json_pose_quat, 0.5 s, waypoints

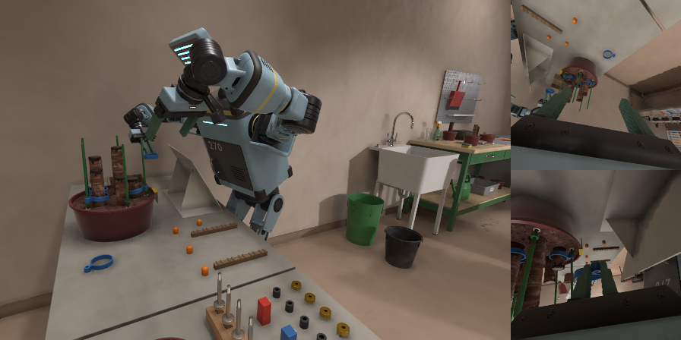R 322 -270 1029, -2 70 -72, -100 -4 0, 17. L 554 345 1206, 10 -64 -76, 99 16 0, 88. Base. Camera 892 977 1301, -69 -68 -25, -71 71 4
{"right": {"position": [0.322, -0.270, 1.029], "rotation": [0.261, -0.669, 0.642, 0.269], "gripper": 0.017}, "left": {"position": [0.554, 0.345, 1.206], "rotation": [0.263, 0.610, 0.713, -0.223], "gripper": 0.088}, "base": [0.000, 0.000, 0.000]}

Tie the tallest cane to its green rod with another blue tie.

{"right": {"position": [0.396, -0.252, 1.129], "rotation": [0.270, -0.640, 0.673, 0.253], "gripper": 0.000}, "left": {"position": [0.555, 0.345, 1.206], "rotation": [0.261, 0.610, 0.713, -0.225]}}
